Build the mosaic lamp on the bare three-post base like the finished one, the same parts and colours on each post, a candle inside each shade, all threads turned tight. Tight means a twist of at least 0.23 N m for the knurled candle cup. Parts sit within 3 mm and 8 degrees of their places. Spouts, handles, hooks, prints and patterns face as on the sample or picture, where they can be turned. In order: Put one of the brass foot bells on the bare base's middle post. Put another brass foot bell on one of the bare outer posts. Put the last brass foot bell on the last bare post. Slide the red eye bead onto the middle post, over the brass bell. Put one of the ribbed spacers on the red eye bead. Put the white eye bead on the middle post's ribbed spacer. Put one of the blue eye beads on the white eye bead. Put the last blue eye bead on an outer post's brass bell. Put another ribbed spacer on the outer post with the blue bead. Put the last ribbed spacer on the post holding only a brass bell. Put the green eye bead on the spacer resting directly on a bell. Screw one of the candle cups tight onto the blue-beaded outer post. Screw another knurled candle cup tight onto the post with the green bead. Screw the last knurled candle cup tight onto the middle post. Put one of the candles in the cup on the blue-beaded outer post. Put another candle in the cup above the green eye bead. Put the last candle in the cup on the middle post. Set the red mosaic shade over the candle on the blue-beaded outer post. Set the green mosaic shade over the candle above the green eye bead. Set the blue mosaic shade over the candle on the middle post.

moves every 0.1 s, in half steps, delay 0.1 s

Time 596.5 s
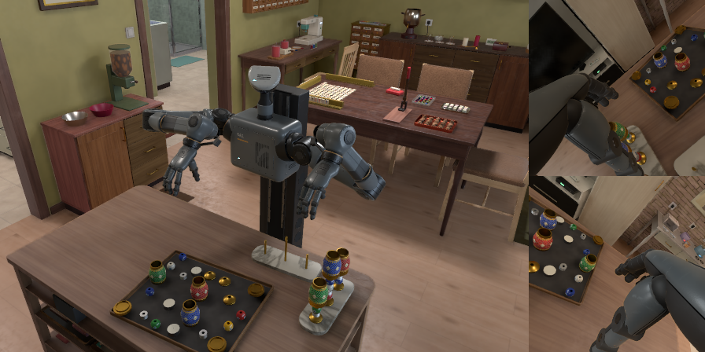C529 R434688570500600500439500420096t517487622i529606624m506607625r482607621e389661657 L542670514499600500560500580096t517513622i529394623m506393625r482393621e601689574

hold
R500496500 L500496500
R500484500e500484500 L500484500e500484500
R500468500e500468500 L500468500e500468500
R499456502e500458500 L500456503e500458500
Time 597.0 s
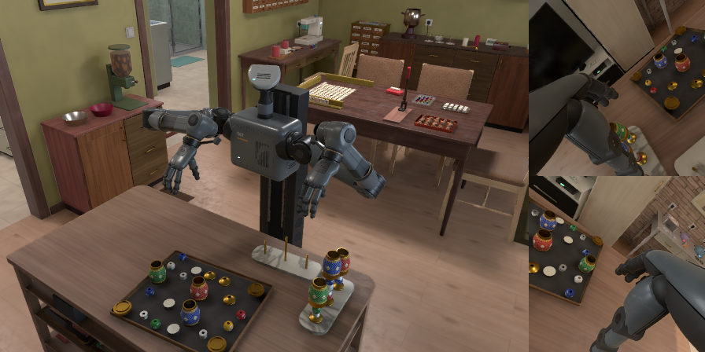C529 R434685570500600500439500420096t517487622i529606624m506607625r482607621e389660656 L542667514499600500560500580096t517513622i529394623m506393625r482393621e601688574

R500448503e500454500 L500448503e500452497
R500452500e500456500 L500452500e500454497
R500460500e500462500 L500460500e500460500
R500462500e500462500 L500460500e500460500
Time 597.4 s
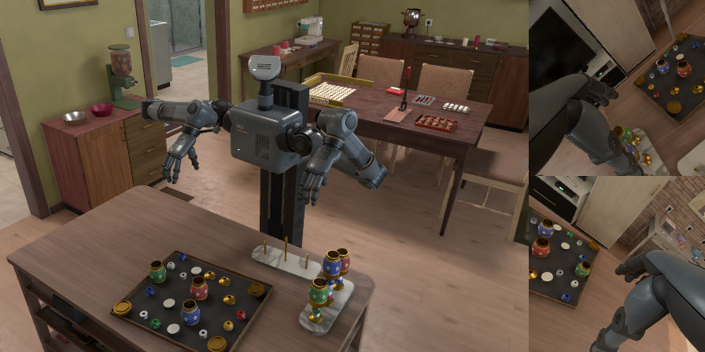C529 R434675570500600500439500421096t517487622i529606624m506607625r482607621e390650656 L542657514499600500560500580096t517513622i529394623m506393625r482393621e601678573

R500462500e500460500 L500460500e500462500
R500460500e500460500 L500462500e500462500
R500462500e500462500 L500464500e500464500
R500464500e500464500 L500464500e500464500
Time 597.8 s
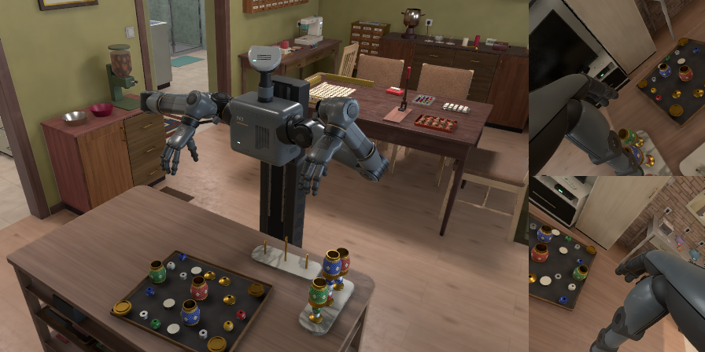C529 R434666570500600500439500421096t517487622i529606624m506607625r482607621e390642656 L542648514499600500560500580096t517513622i529394623m506393625r482393621e601669573

R500468500e500466500 L500466500e502466501
R500476500e499470502 L500478500e502474504
hold
L500498500
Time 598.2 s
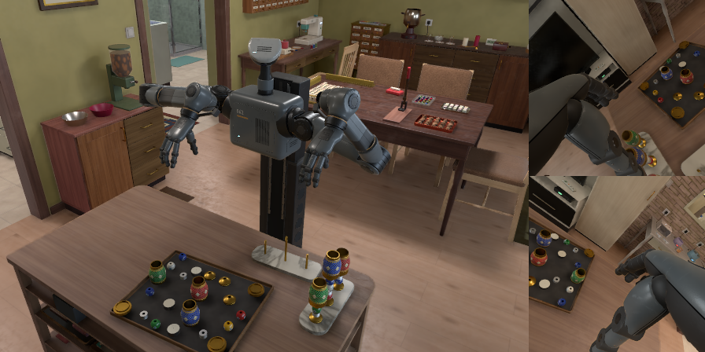C529 R434660570500600500439500420096t517487622i529606624m506607625r482607621e390634656 L542642514499600500560500580096t517513622i529394623m506393625r482393621e601662574

hold
hold
hold
B500500501
B500500506
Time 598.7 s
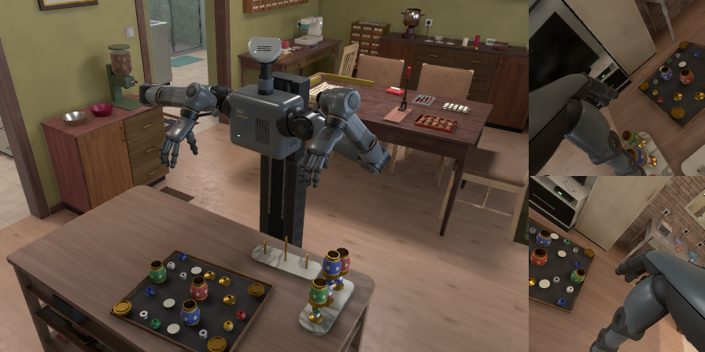C529 R434660570500600500439500420096t517487622i529606623m506607625r482607621e389634656 L542642514499600500560500580096t517513622i529394623m506393625r482393621e601662574

B500500514
R500500500 B500500524
R503500500 L504500501 B500500533
B500500541
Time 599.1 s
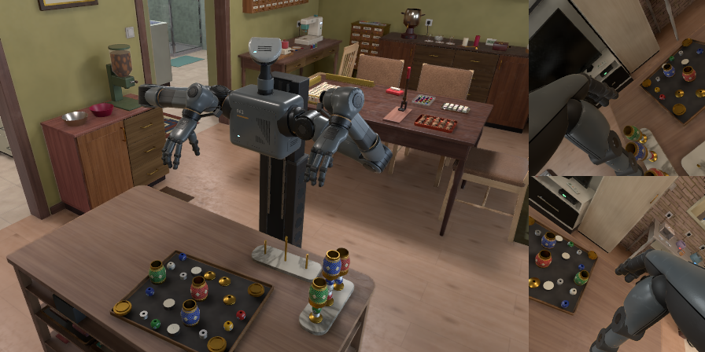C529 R437660567500600500442500418096t517487622i529606623m506607625r482607621e390634652 L547642515499600500557500582096t517513622i529394623m506393625r482393621e605662577

B500500548
B500500554
L502500501 B500500560
B500500566
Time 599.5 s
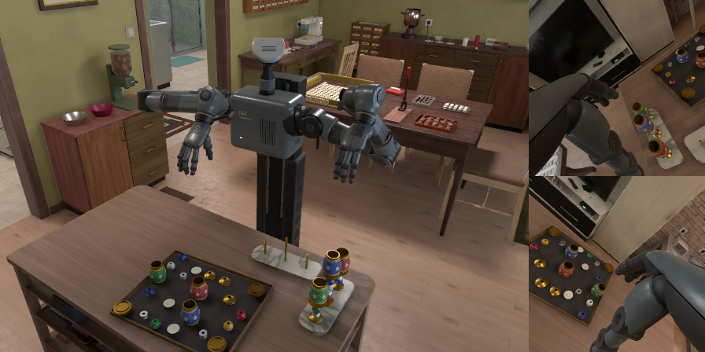C529 R452660557500600500454500411096t517487622i529606623m506607625r482607621e393634635 L569642522499600500545500589096t517513622i529394623m506393625r482393621e617662591

R503498500 B500500570
B500500575
B500500578
B500500581
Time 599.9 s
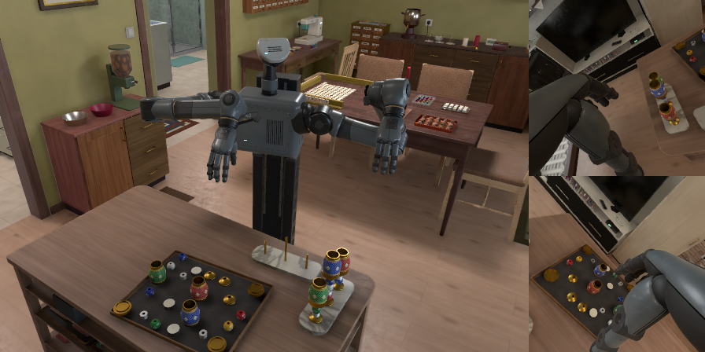C529 R477660547500600500474500403096t517487622i529606623m506607625r482607621e403634610 L599642537499600500526500597096t517513622i529394623m506393625r482393621e631662614

L500498503 B500500582
B500500583
R502500501 B500500581
L500500500 B500500580
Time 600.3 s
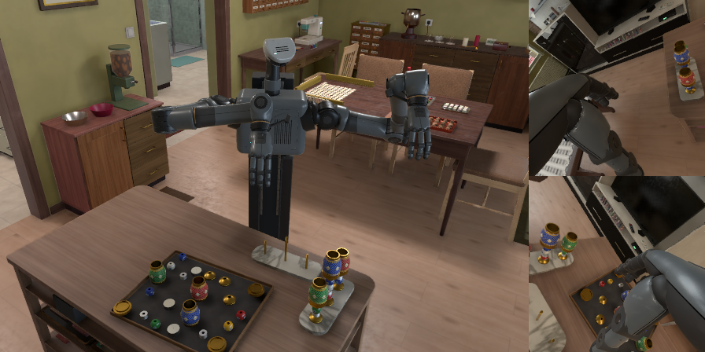C529 R508660542500600500498500400096t517487622i529606623m506607625r482607621e421634585 L628642562499600500501500600096t517513622i529394623m506393625r482393621e640662645

B500500578
B500500575
B500500570
B500500564
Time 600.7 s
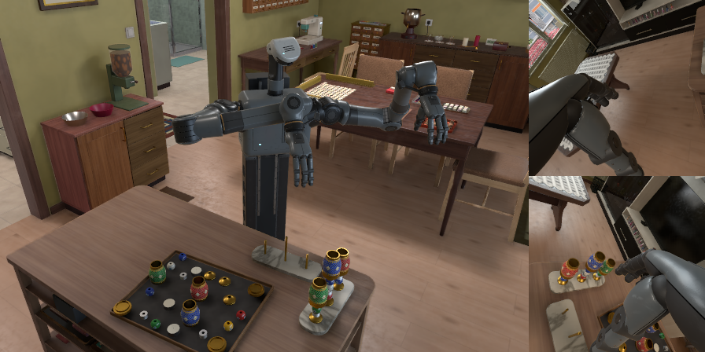C529 R542660545500600500525500403096t517487622i529606623m506607625r482607621e449634562 L652642596499600499475500597096t517513622i529394623m506393625r482393621e642662682

R497500500 B500500557
B500500551
L497498497 B500500544
B500500536
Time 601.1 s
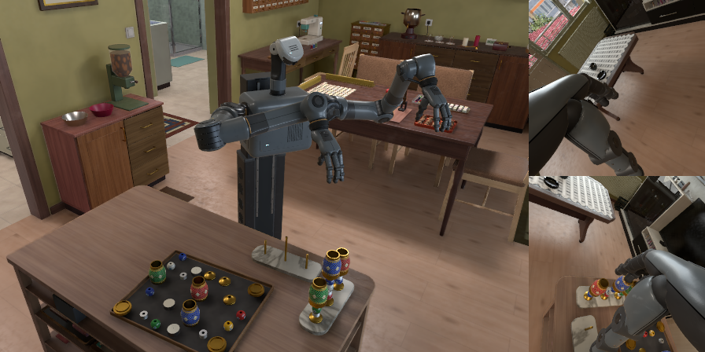C529 R562660551500600500541500409096t517487622i529606623m506607625r482607621e466634553 L662642621499600499459500591096t517513622i529394623m506393625r482393621e638662702

R498500499 B500500528
R497500497 L498500499 B500500520
B500500511
L498500496
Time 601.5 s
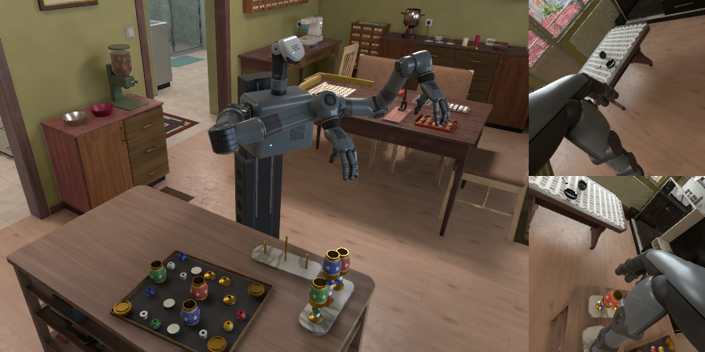C529 R570660555500600500548500412096t517487622i529606623m506607625r482607621e473634551 L665642632499600499452500588096t517513622i529394623m506393625r482393621e636662710

hold
hold
hold
hold
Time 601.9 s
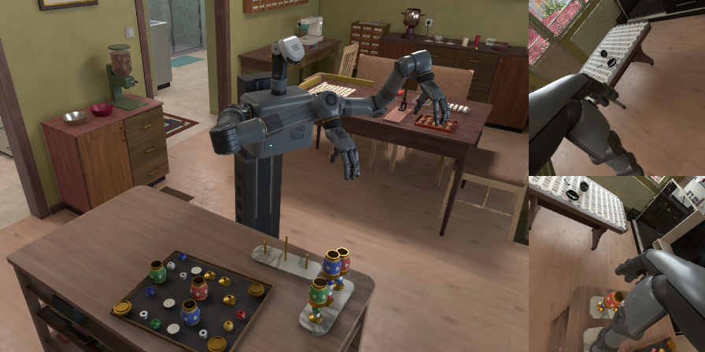C529 R571660555500600500548500412096t517487622i529606623m506607625r482607621e474634550 L665642632500600499452500588096t517513622i529394623m506393625r482393621e635662710

hold
R498500499
R498500496501500498500
R494502492504500498500e491516498
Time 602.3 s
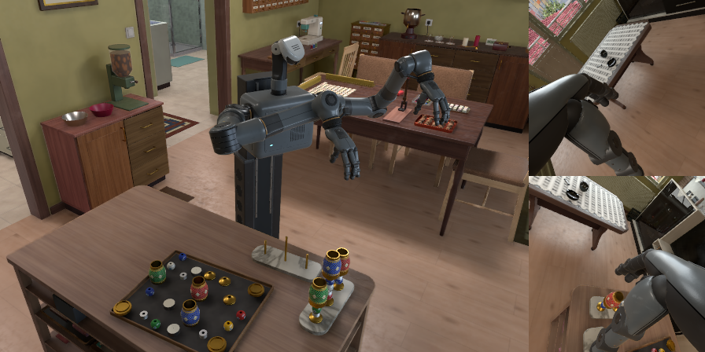C529 R571660555500600500548500412096t517487622i529606623m506607625r482607621e473634550 L666642632500600499452500588096t517513622i529394623m506393625r482393621e635662710

R490502487505498497500e488524498
R488504480507498495500e477534497
R483504473509498492500e474540500
R477508468511498493500e466544501
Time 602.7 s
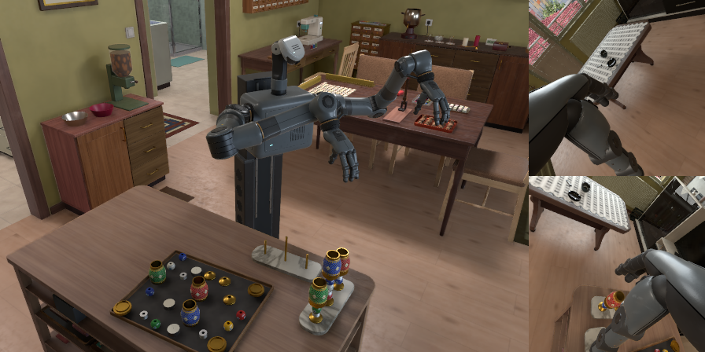C529 R569661552503600505549502413096t517487622i529606623m506607625r482607621e469641550 L666642632500600499452500588096t517513622i529394623m506393625r482393621e635662710

R469510459511500493500e463548504
R461512453510502490500e460556508
R452514448509502489500e450560514
R441518442508504491500e446554518
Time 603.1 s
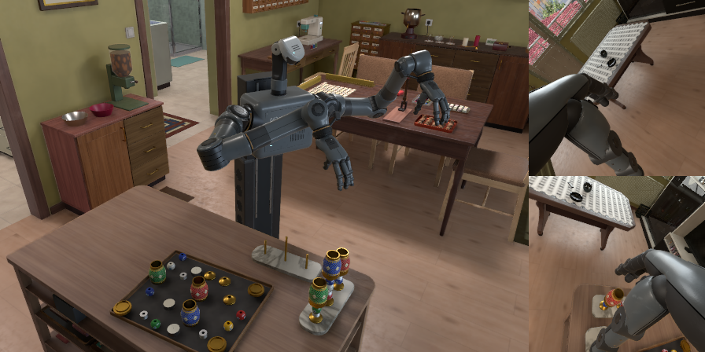C529 R563663544509599512549506413096t517487622i529606623m506607625r482607621e462650551 L666642632499600499452500588096t517513622i529394623m506393625r482393621e635662710

R432522437506506492500e444556524
R422522434503508493500e438556532
R414526435501508496500e437548536
R404530437498510499500e439542540
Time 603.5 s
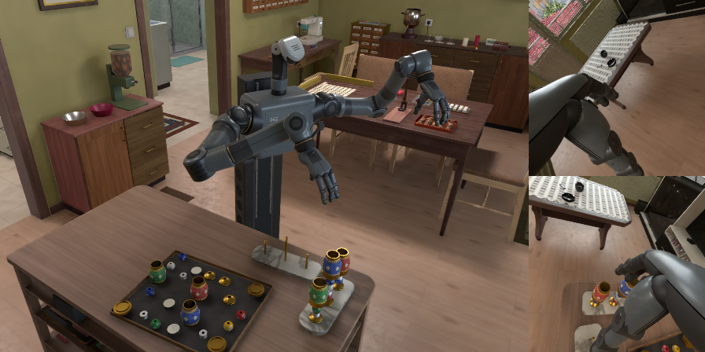C529 R546668529517597516545507411096t517487622i529606623m506607625r482607621e446665558 L666642632500600499452500588096t517513622i529394623m506393625r482393621e635662710

R397530440497510500500e437536546
R390528444496510502500e437528549
R387526452495512506500e438520550
R391524460494512508500e444514550
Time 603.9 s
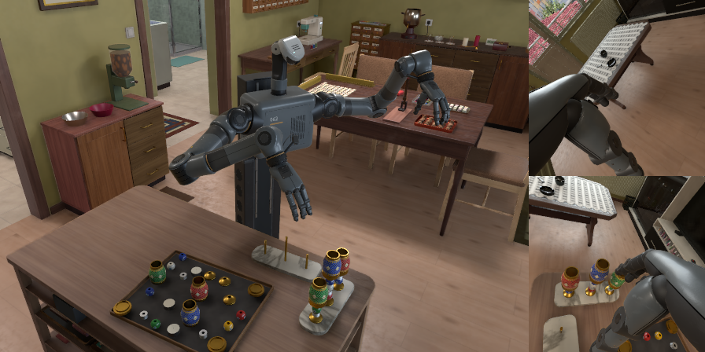C529 R526674517518598513540505408096t517487622i529606623m506607625r482607621e435670566 L666642632499600499452500588096t517513622i529394623m506393625r482393621e635662710

R393520467492510509500e450508549
R398518474493508512500e454502547
R404512479493506512500e459496544
R416508483493506512500e462490541
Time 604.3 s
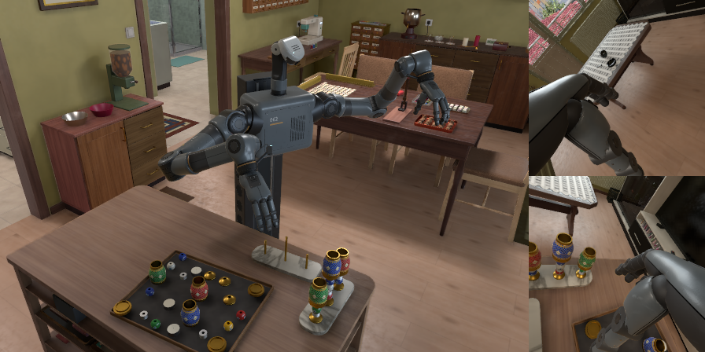C529 R502678510512599507532502405096t517487622i529606623m506607625r482607621e423673578 L665642632500600499452500588096t517513622i529394623m506393625r482393621e635662710

R426506489496506512500e469490534
R437504492496504512500e477492528
R448500494495502509500e481492523
R461500497497502507500e486492517
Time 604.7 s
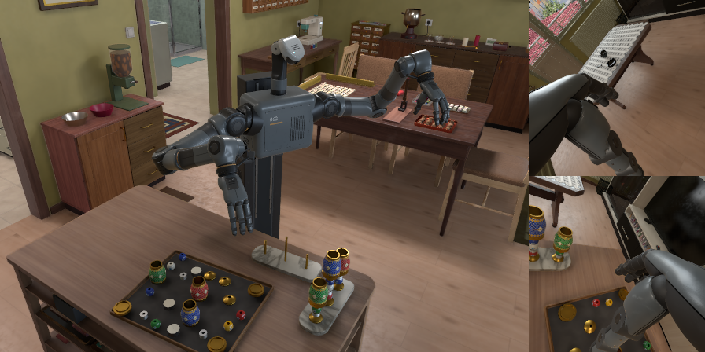C529 R484680507503600501529500404096t517487622i529606623m506607625r482607621e415671587 L665642632500600499452500588096t517513622i529394623m506393625r482393621e635662710

R476500498498502506500e492494509
R488500498e493492505
Re497494500
hold
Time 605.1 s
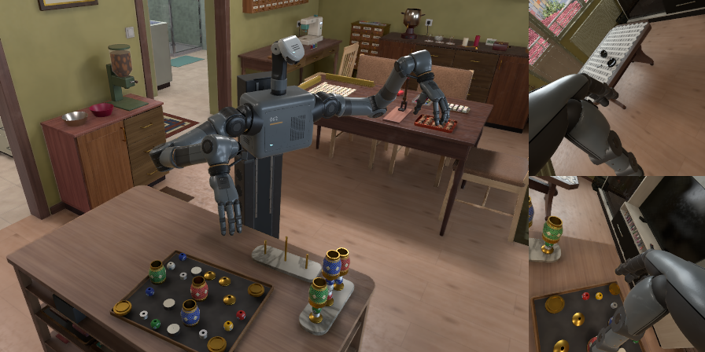C529 R479680506500600500528500404096t517487622i529606623m506607625r482607621e414670588 L665642632500600499452500588096t517513622i529394623m506393625r482393621e635662710

hold
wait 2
Rm500487500r500495501
Rm500461491r502473499
Ri500499500m500444469r505441478
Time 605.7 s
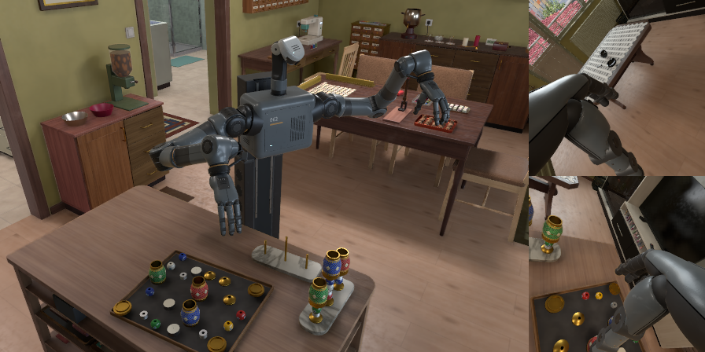C529 R479680506500600500528500404096t517487622i529606623m506604625r482606621e414670588 L665642632500600499452500588096t517513622i529394623m506393625r482393621e635662710

Rm500453455r504441453
Rm500476461r502465449
Rr500491467
Rr500499490
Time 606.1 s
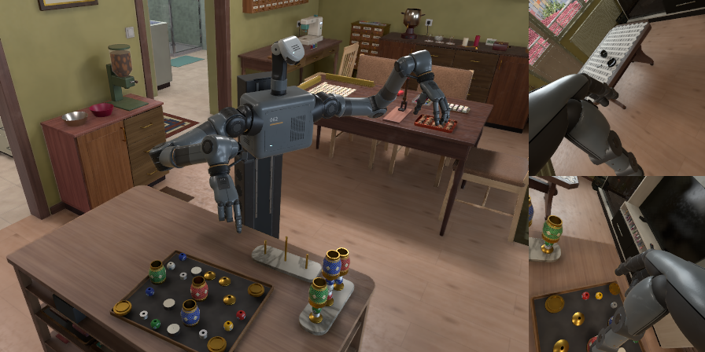C529 R479680506500600500528500404071t517487622i529605624m506544579r487540574e414670588 L665642632500600499452500588096t517513622i529394623m506393625r482393621e635662710

Rm500500498r500500497
R500502500t500504501i499491501r500500498
R498512496t500510502i499485502
R498526493t500511501i499485497
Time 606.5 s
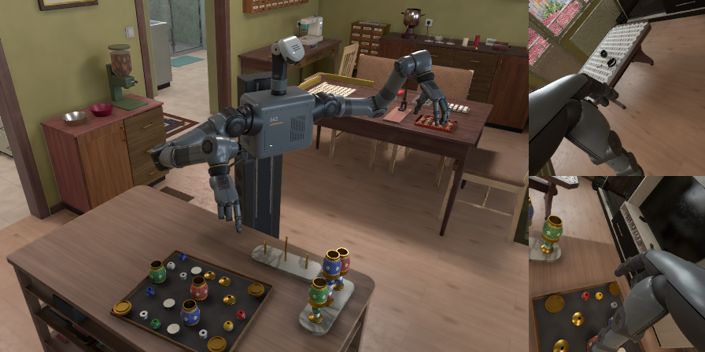C529 R479680506500600500528500404066t517489623i528599624m506544575r487540567e414670588 L665642632500600499452500588096t517513622i529394623m506393625r482393621e635662710

R497548487500498500500t500511500i499487491
R497566485500496500500t500510496i499488486
R495584481500494500500t500512488i500494491
R494594479500494500500t500513485i500496493
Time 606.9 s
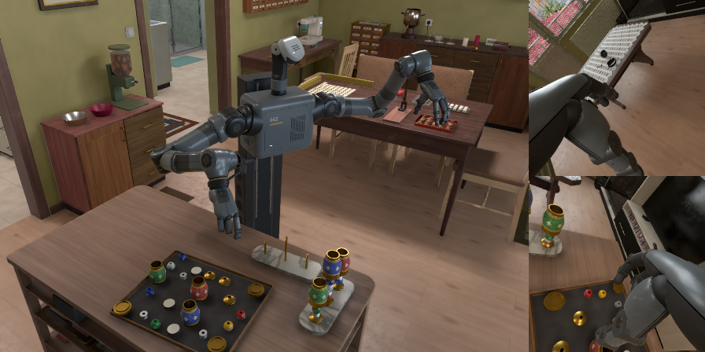C529 R478692503500600500530500405041t517504622i527580614m506544575r487540567e414673590 L665642632500600499452500588096t517513622i529394623m506393625r482393621e635662710

R495596481500494500500t500511494i500497499m500500499
R497596482t500497502i500500499m500500499
R497596482499496502500t500500498i500500499m500499500
R497596482497494500500t501508496i500492497m500500499r500500498
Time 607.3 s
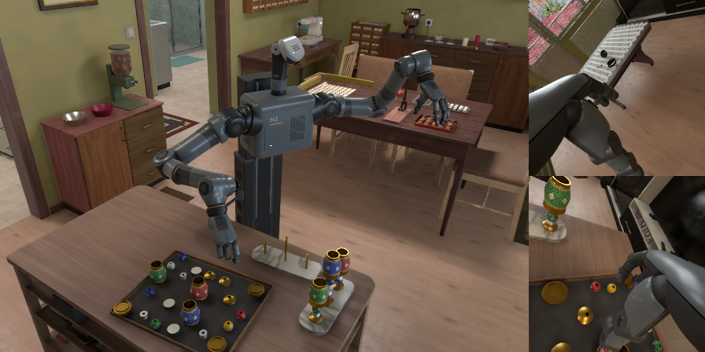C529 R477713498500600501533501406032t517513614i527578611m506544574r487540567e415679592 L665642632500600499452500588096t517513622i529394623m506393625r482393621e635662710

R495594481498494499500t500499498i500500499m500500501r500501500
R495590483500494500500t500500497i500501500r500500501
R496580486m500500501
R498566490500498500500
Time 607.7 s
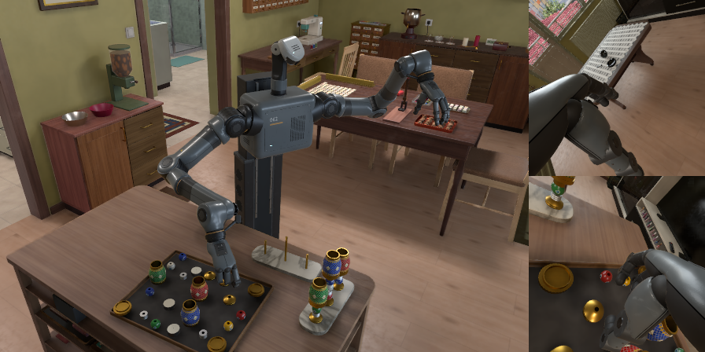C529 R476736494499600501538501407029t517515609i527577609m506544575r487540567e420687593 L665642632500600499452500588096t517513622i529394623m506393625r482393621e635662710

R498544493498498499500
R500526497
R500512500
hold
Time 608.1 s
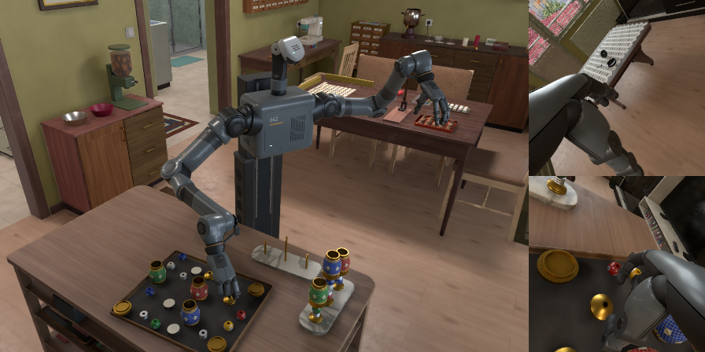C529 R476742493500600500539500408028t518515608i527577609m506544575r487540567e421690593 L665642632500600499452500588096t517513622i529394623m506393625r482393621e635662710

hold
R498508499497500500500
R498518499496500499500
R500532500
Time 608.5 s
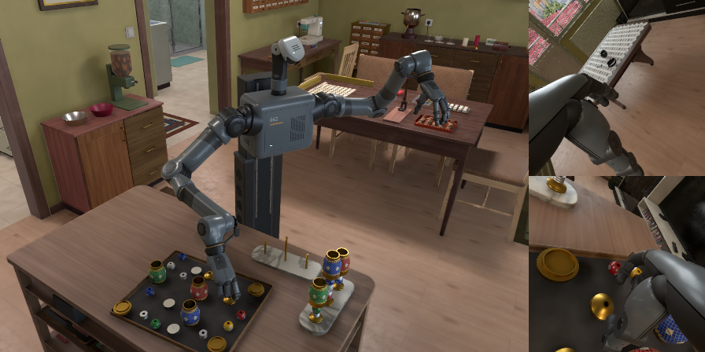C529 R476744493500600499539499408029t518515608i527577609m506544575r487540567e422690594 L666642632500600499452500588096t517513622i529394623m506393625r482393621e635662710

R500538500498500499500
R500534500
R500524500
R500512500
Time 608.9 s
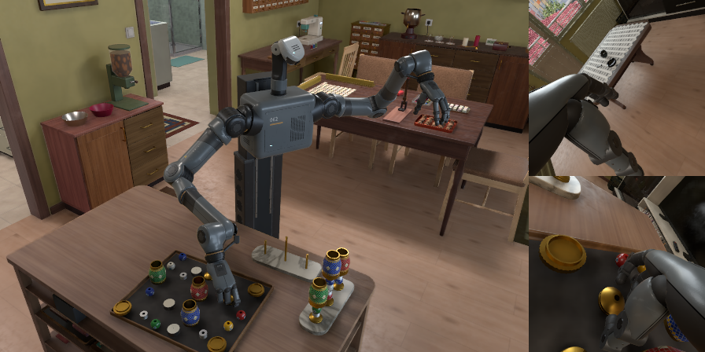C529 R476751493501600498539498408029t518515608i527577609m506544575r487540567e423693595 L665642632500600499452500588096t517513622i529394623m506393625r482393621e635662710

hold
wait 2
R500500500
R500502500
R500506500
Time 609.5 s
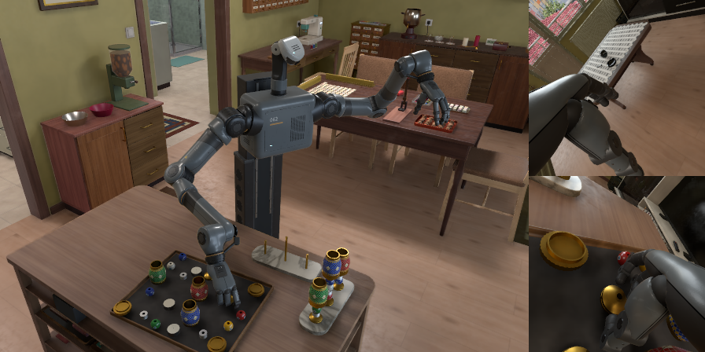C529 R476752493501600498539498408029t518515608i527577609m506544575r487540567e424694595 L665642632500600499452500588096t517513622i529394623m506393625r482393621e635662710

R500506500
R500506500
R500500500
hold
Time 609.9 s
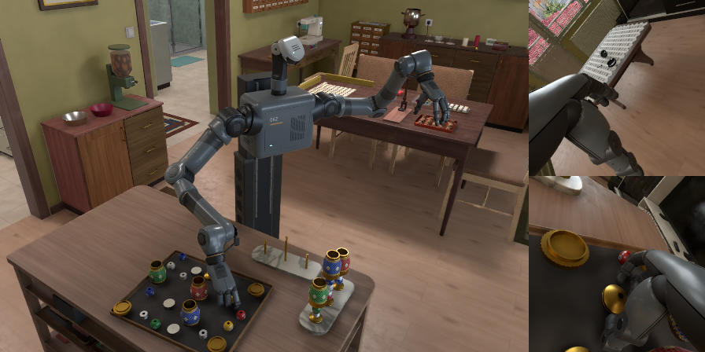C529 R476753493501600498539498408028t517516608i527577609m506544575r487540567e424694595 L665642632500600499452500588096t517513622i529394623m506393625r482393621e635662710

hold
hold
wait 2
Rt500505500i500495500
hold
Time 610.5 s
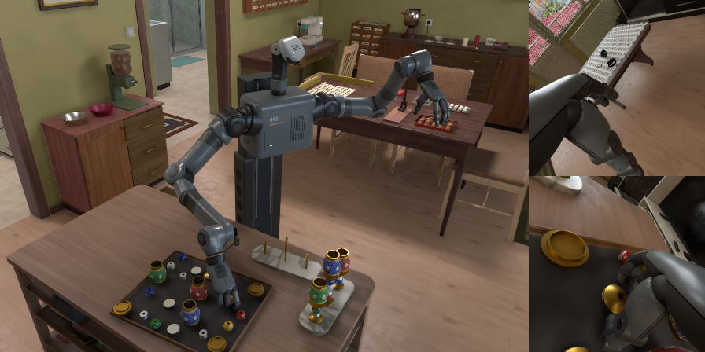C529 R476753493501600498539498408028t517516608i527577609m506544575r487540567e424694595 L665642632500600499452500588096t517513622i529394623m506393625r482393621e635662710

Ri500495500
Rt500503500i500495500
Rt500499500i500499499
Rt500502499i500496498m500500498r500500498
Rt501505498i500494497m500500497r500500497
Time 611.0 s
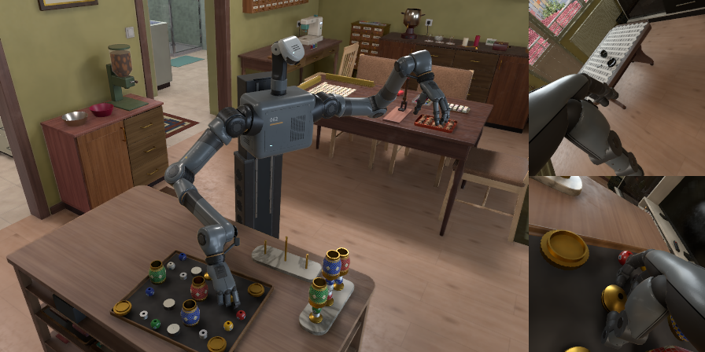C529 R476753493501600498539498408022t517519608i526572609m506544575r487540567e424694595 L665642632500600499452500588096t517513622i529394623m506393625r482393621e635662710

Rt501507499m500500497
Rt500508499i499492498m500500497r500500497
Rm500500497r500500497
Rm500500497r500500497
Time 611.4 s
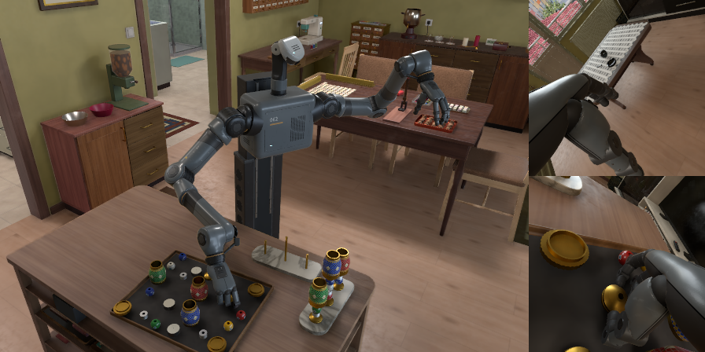C529 R476753493501600498539498408020t517520607i526571608m506544572r487540564e424694595 L665642632500600499452500588096t517513622i529394623m506393625r482393621e635662710

Rt501508498m500500497r500500497
hold
Rm500500497r500500497
hold
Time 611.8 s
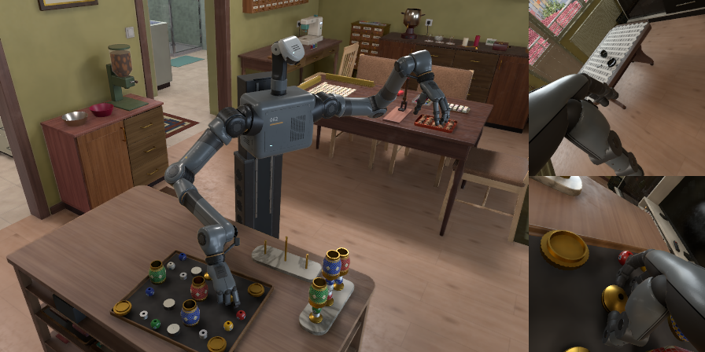C529 R476753493501600498539498408020t516521608i526571609m506544568r487540560e424694595 L665642632500600499452500588096t517513622i529394623m506393625r482393621e635662710

Rt502507498m500500497r500501498
R502494501
R502478501
R512462507497494500500m500501498r500501499
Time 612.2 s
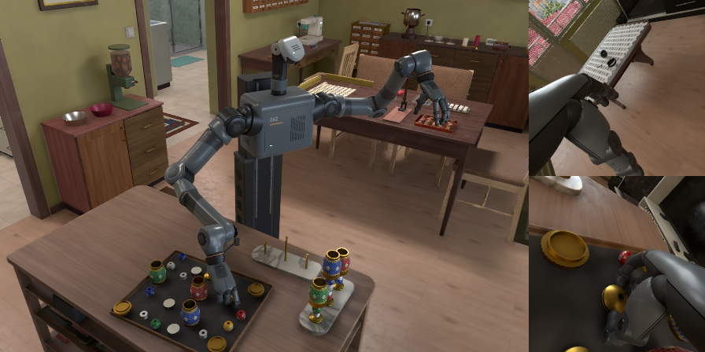C529 R476752493501600498539498408020t517521608i526571609m506544565r487541558e424694595 L665642632500600499452500588096t517513622i529394623m506393625r482393621e635662710

R532450521499486502500
R551444536500476500500
R563446546501470498500
R569448551500466500500
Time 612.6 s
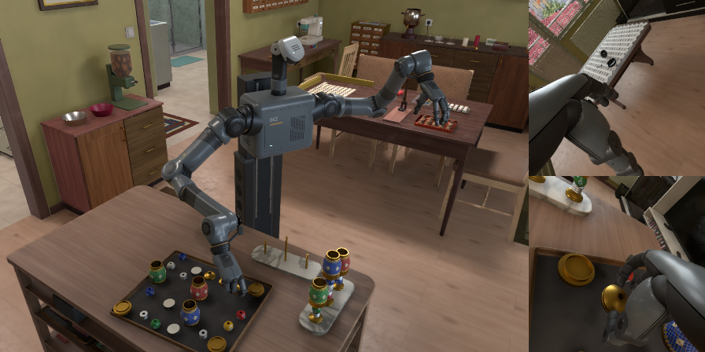C529 R482743497500600497548497412021t517521608i526571609m506545563r487542557e421691595 L665642632500600499452500588096t517513622i529394623m506393625r482393621e635662710

R570452554500464500500
R569454558501464498500
R567454560503464500500
R568456563502464501500
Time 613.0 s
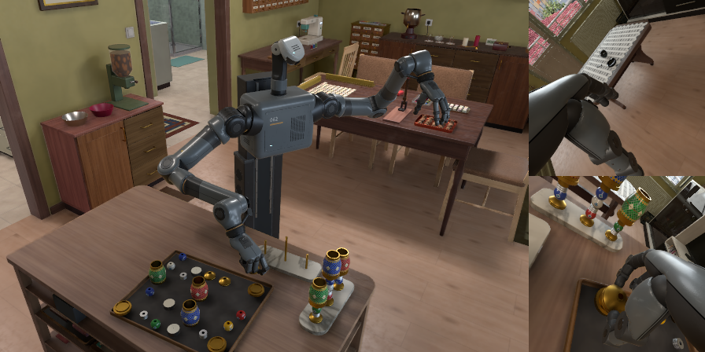C529 R497732509501600497569497427021t517521608i526571609m506545563r487542557e418686593 L665642632500600499452500588096t517513622i529394623m506393625r482393621e635662710

R565456566500464500500
R564458567501464498500
R563460569501464498500
R557464567501466498500
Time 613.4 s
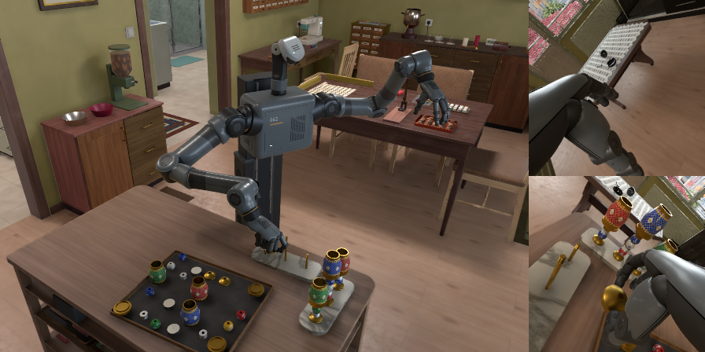C529 R512723523501600498586498449021t517521608i526571609m506545563r487542557e418682589 L666642632500600499452500588096t517513622i529394623m506393625r482393621e635662710

R549470563501470498500
R540480553503478500500
R528490538500488500500
R516498521500494500500
